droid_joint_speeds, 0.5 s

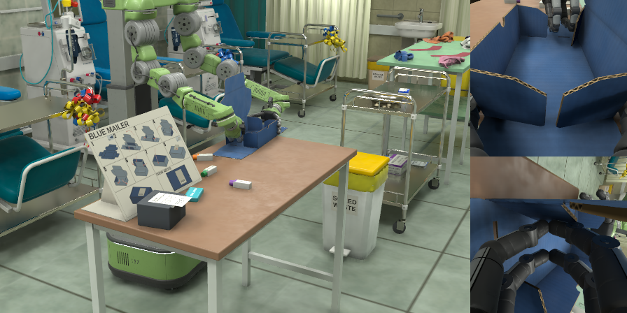R joints 16 6 60 15 102 -135 -63, 506 -119 45, -15 83 -53, -10 53 85, 0, tips 19 -6 146, 18 7 146, -18 6 146, -18 -7 146. L joints 13 12 46 10 111 -118 15, 538 60 35, 0 -97 -26, -100 0 -1, 126, tips 18 93 133, 18 -84 140, -18 -81 141, -18 85 139. Torso joints 683. Base. Camera 1568 -2400 794, -41 86 -32, 90 43 0

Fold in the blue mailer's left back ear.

[0.17, -0.01, 0.33, -0.01, 0.35, -0.52, 0.54, 1.00, 0.000, 0.000, 0.000, 0.000, 0.000, 0.000, 0.000, 0.000, 0.000, 0.000, 0.000, 0.000, 0.00, 0.01, -0.07, 0.07, 0.01, -0.01, 0.01, 0.00, 0.000, 0.000, 0.000, 0.000, 0.000, 0.000, 0.000, 0.000, 0.000, 0.000, 0.000, 0.000, 0.008, 0.000, 0.000, 0.000]
